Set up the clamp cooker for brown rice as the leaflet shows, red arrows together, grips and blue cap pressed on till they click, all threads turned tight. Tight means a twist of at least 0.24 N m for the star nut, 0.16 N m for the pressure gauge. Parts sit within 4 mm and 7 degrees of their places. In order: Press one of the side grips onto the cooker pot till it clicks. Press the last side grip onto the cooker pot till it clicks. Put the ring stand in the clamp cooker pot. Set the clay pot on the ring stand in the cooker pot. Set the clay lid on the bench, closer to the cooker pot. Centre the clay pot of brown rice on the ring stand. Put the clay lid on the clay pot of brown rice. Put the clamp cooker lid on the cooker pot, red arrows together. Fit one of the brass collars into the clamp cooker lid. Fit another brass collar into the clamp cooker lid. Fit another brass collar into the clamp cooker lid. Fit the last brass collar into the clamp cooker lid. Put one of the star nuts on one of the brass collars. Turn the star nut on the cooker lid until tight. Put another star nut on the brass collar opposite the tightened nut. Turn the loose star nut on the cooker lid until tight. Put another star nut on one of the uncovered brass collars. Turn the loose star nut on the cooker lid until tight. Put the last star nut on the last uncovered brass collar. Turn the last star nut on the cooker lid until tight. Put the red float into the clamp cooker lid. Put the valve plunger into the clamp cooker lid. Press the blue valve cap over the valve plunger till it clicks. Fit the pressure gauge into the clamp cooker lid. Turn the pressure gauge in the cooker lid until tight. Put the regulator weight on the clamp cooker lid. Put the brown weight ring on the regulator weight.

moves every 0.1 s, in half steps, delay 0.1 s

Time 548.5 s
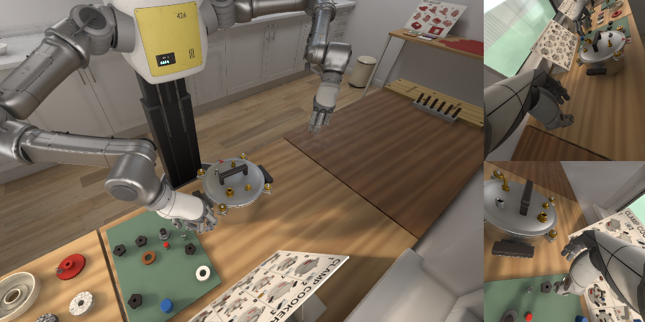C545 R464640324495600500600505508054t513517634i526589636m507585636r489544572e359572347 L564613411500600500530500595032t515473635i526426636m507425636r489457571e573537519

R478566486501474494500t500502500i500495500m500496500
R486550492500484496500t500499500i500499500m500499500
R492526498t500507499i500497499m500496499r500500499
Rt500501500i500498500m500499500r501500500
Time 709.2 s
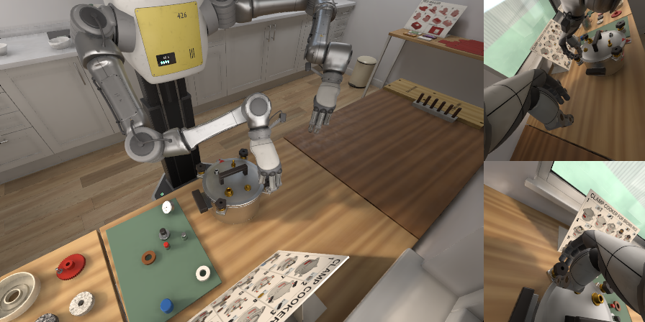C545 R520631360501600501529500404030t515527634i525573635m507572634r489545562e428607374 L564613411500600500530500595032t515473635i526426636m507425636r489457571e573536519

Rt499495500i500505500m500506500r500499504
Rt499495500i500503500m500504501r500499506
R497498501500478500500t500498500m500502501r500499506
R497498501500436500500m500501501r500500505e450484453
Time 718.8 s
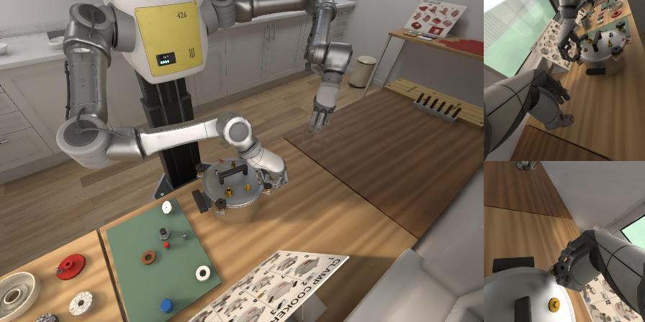C545 R520632360499600501593501462025t515530633i526571636m507571635r489544564e410589353 L564613411500600500530500595032t515473635i526426636m507425636r489457571e573536519

R499498502497618501500t502524492i497486495
R499496502497592501500t501512497i499493498m500495498r500500499
R499496502497554501500t500501500i500501500m500501500r500500502
R497496501497522501500t500501500
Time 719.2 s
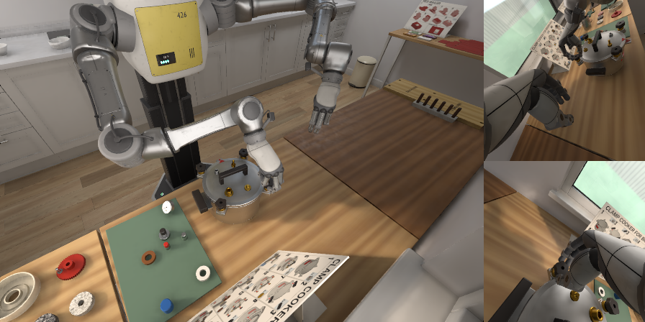C545 R520632360501600502545501411026t515528634i526571635m507571635r489545561e422597363 L564614411500600500530500595032t515473635i526426636m507425636r489457571e573536519

Rt500501500i500502500m500501500
R497498501497502501500t500500499m500501500
Ri500502500m500502500
Rt499496499i500505500m500505500r500499501
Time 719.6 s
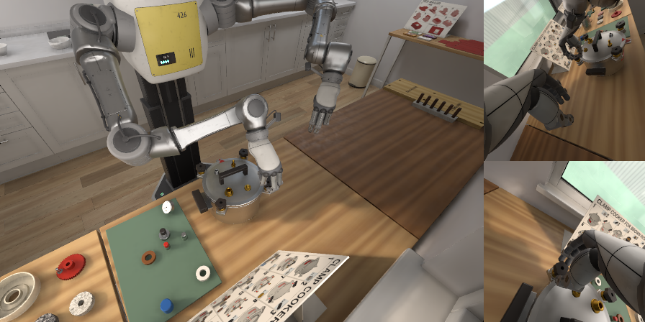C545 R520632360500600500540500408030t515527634i526573635m507573635r489545563e424598364 L564613411500600500530500595032t515473635i526426636m507425636r489457571e573536519

Rt499495500i500506500m500506500r500499504
Rt499495501m500504500r500499506
R497498501500472500500t500498501
R497498501500430500500t500500501r500500504e448474457
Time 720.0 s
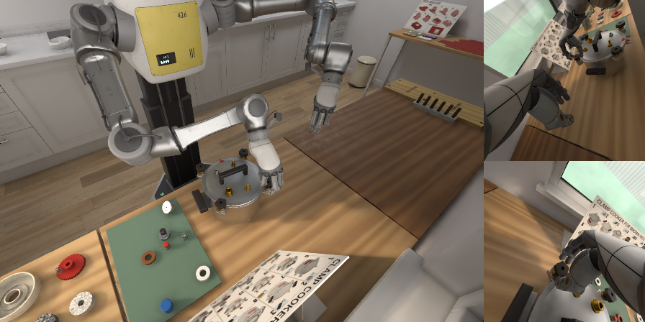C545 R521632360500600500541500409041t514521634i526579635m507578635r489544568e422597363 L564614411500600500530500595032t515473635i526426636m507425636r489457571e573536519

R496498498500400500500
R495496497501390498500t500501500
R496496500503388499500i499499500
R496496503504388497500t500501500e465426454
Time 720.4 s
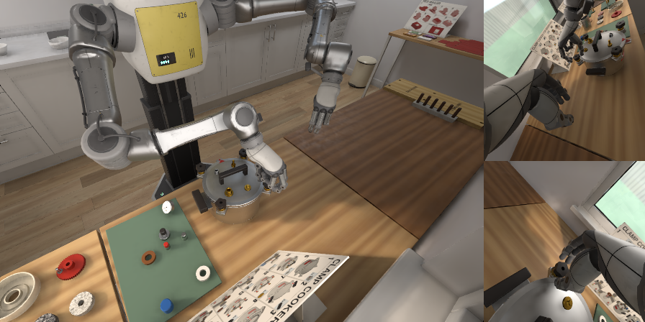C545 R520632360499600499590501457040t514522634i526579635m507578635r489544571e410588352 L564613411500600500530500595032t515473635i526426636m507425636r489457571e573536519

R497496501504392497500t501504500i500496500m500497500
R496496498504396497500t501508500i500493500m500493500
R498494499504418497500t502510500m500490500
R498492499504456497500t501504500i500495500m500496500
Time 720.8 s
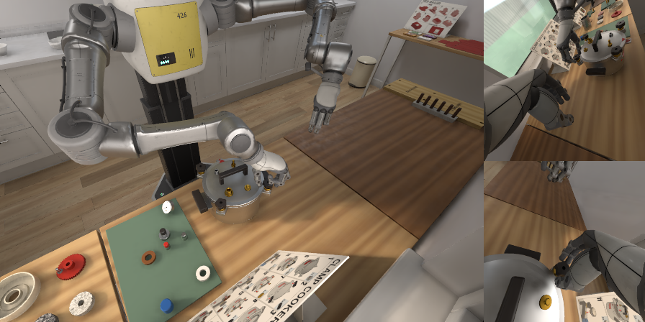C545 R520632360499600499595501530031t515527634i526574636m507574635r489544571e410573347 L564614411500600500530500595032t515473635i526426636m507425636r489457571e573536519

R497494501503504499500t500501500m499500500e500514504
R496498500500554500500t501511497i499495499m499496498r500500499e482540508
R495498502500588500500t502522493i499491497m499491496r500500497
R496498503501606498500t503530490i498486496m500487495
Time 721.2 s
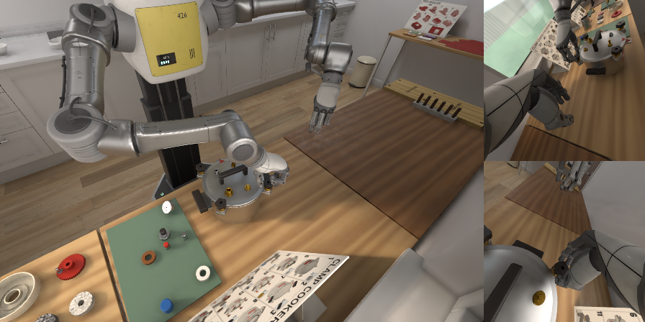C545 R520632360499600500598501517027t515529634i526572636m506572635r489544571e407578348 L564613411500600500530500595032t515473635i526426636m507425636r489457571e573536519

R499498502499614497500t503528490i498485495r500500497
R501496503498618499500t502527490i497484495m500487495r500500497
R501496503498620499500t502528490r500500497
R501496503497618501500t503528490r500500497
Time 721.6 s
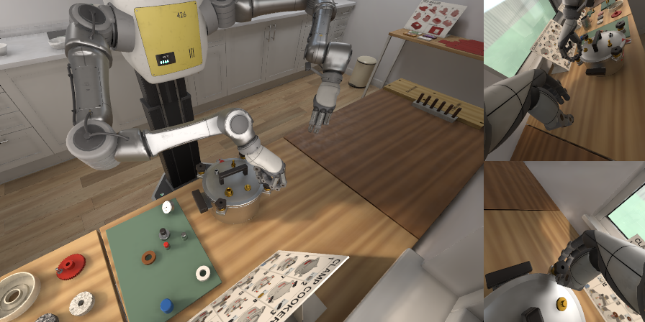C545 R520632360500600502580501441025t515529634i526571635m507571634r489544566e414593357 L564613411500600500530500595032t515473635i526426636m507425636r489457571e573536519

R499496502497608501500t502521494i499490497m500492497
R499496502497574501500t500506498i500497499m500498499r500500501e567514545
R499496502497536501500t500501500i500501500m500501500r500500502
R498496499497512501500t500499500i500501500
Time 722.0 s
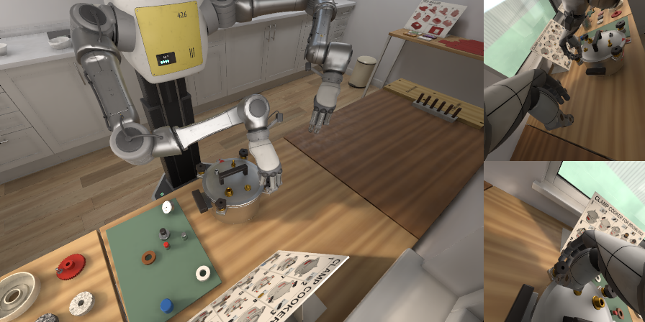C545 R520632360501600501529501404027t515528634i526571635m507571635r489544565e426598366 L564614411500600500530500595032t515473635i526426636m507425636r489457571e573536519

Ri500502500m500501500
Rm500501500
Rt500498499i500504500m500504500
Rt499495499i500506500m500506500r500500502
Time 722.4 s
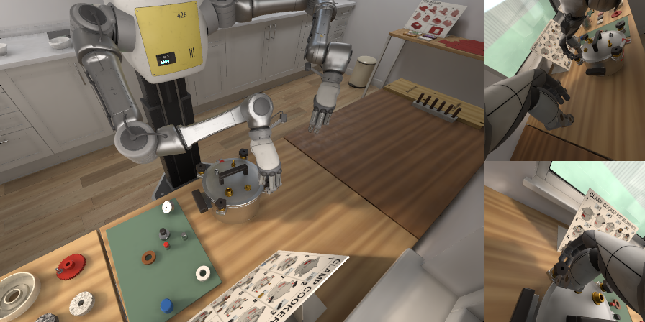C545 R520632360500600500527500404030t515526634i526573635m507573635r489544566e427598366 L564613411500600500530500595032t515473635i526426636m507425636r489457571e573536519

R497498501i499505500r500500503
Rt500497500r500500504
R497498501500490500500
R497498501500454500500t500501500
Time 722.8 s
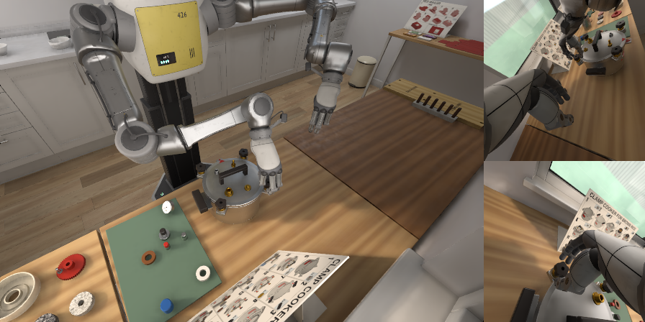C545 R521632360500600500527500404041t514522634i526579635m507578635r489544570e427597366 L564614411500600500530500595032t515473635i526426636m507425636r489457571e573536519

R497498501500414500500r500500501
R494498499500394500500e424462439
R494498499501392498500
R496496500504392497500
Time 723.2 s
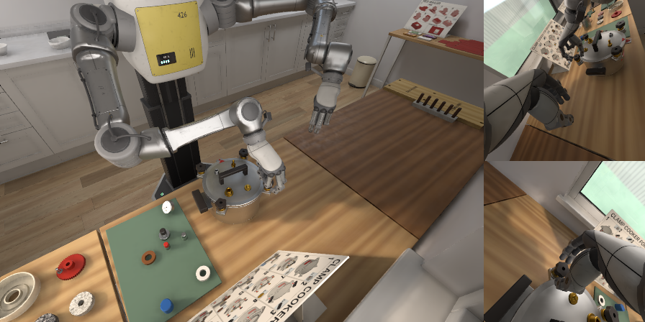C545 R521632360499600499577500436040t514522634i525579635m507578635r489544571e413591355 L564613411500600500530500595032t515473635i526426636m507425636r489457571e573536519

R497496501504390497500
R498496499504390497500
R496496498504392497500
R497494496504394497500
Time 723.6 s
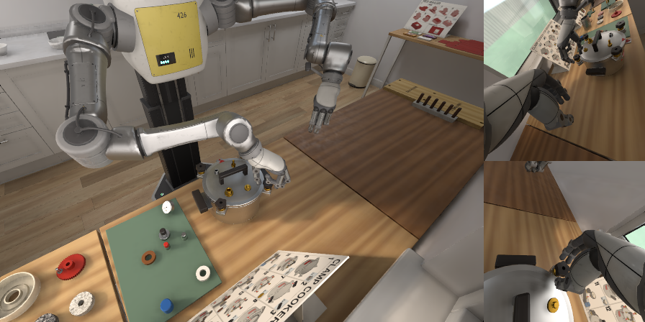C545 R520632361499600499600501508040t514522634i525579635m507578635r489544571e408577347 L564613411500600500530500595032t515473635i526426636m507425636r489457571e573536519

R499494497503396499500
R500494500503396499500
R498494504503392499500i500499500m500499500
R497494505503390499500t501504500i500495500m500496500
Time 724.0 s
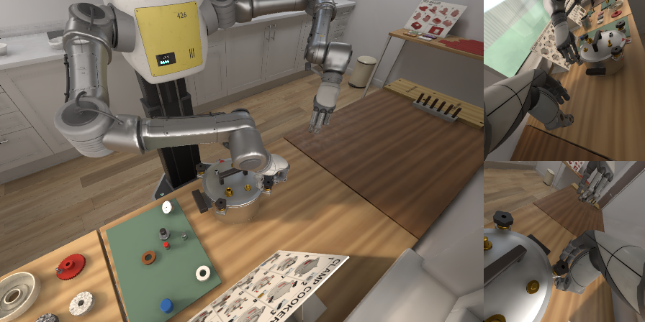C545 R520632360499600499574501567040t514522634i525579635m507578635r489544571e417570348 L564613411500600500530500595032t515473635i526426636m507425636r489457571e573536519

R497496505503398499500t501507500i500492500m500492500
R497496505502434501500t502510501i500490500m500491501
R495496504501480503500i500495500m500496501
R495498502501540503500t500499500i500499500m499500500
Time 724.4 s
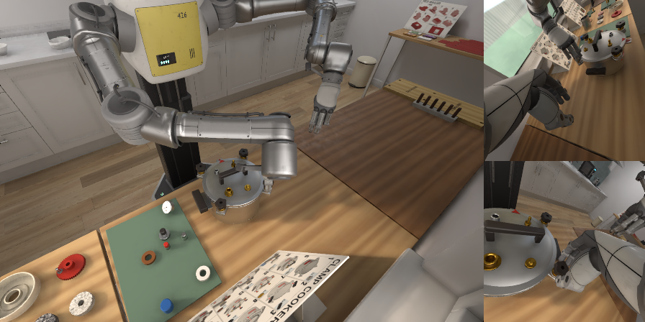C545 R521632360501600500516500599028t515527635i526572636m507571636r489544571e436569357 L564614412500600500530500595032t515473635i526426636m507425636r489457571e573536519

R494500499499588502500t501510497i499495499m500496498r500500499e412510453
R493500496499610502500t502521493i498490497m500491496r500500497
R495498497500614500500t503527490i498485495m500487494
R497498501501610498500t502525492r500500497e417514474
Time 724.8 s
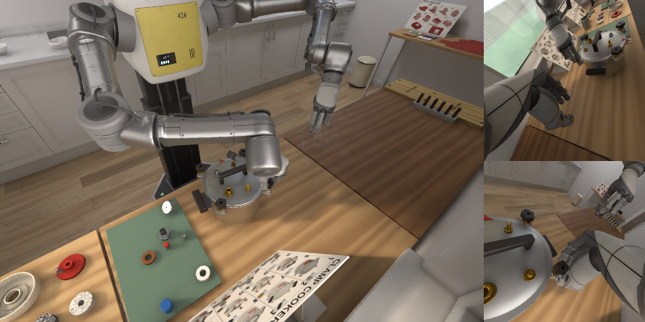C545 R520632360498600499569502572026t515530634i526573636m507571635r489544569e418570348 L564613411500600500530500595032t515473635i526426636m507425636r489457571e573536519

R495498504500604496500t502524492i498484495r500500497e434560497
R496496503500606496500t502524492r500500497e453598520
R496496503499612497500t502525491r500500497
R498496504499616497500t502525492i497486496r500501497
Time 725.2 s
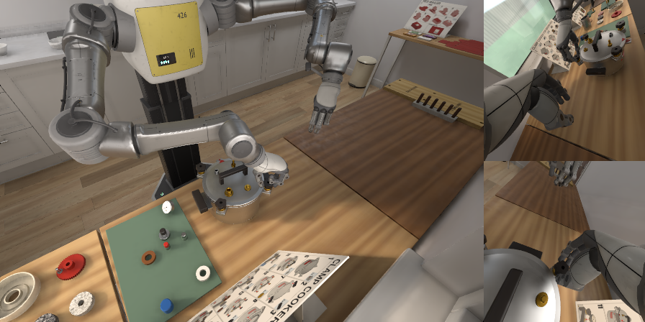C545 R520632360498600500599502515025t515530634i527571635m507571635r489544566e408580348 L564614411500600500530500595032t515473635i526426636m507425636r489457571e573536519

R499496502497618496500t502524492r500501497
R499496502496618498500t502524492r500501497
R499496502497618501500t502524492m499489496e583540558
R499496502497594501500t501512497i499493498m500495498r500500499e574516544
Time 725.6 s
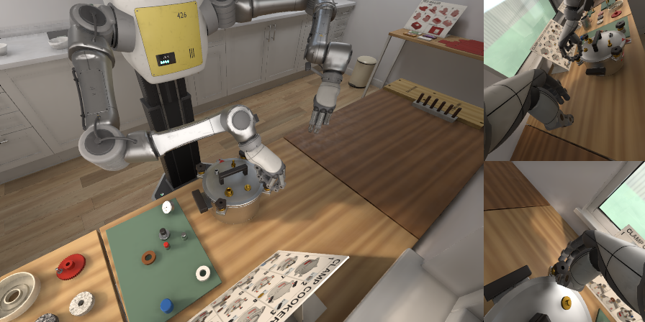C545 R520632360500600501570501429025t515530634i526572635m507570635r489545562e418597361 L564613411500600500530500595032t515473635i526426636m507425636r489457571e573536519

R499496502497554501500t500501500i501500500m501500500r500500502
R498496499497522501500t500499500i500501500m501501500
Ri500501500m500501500
R497496501i499501500
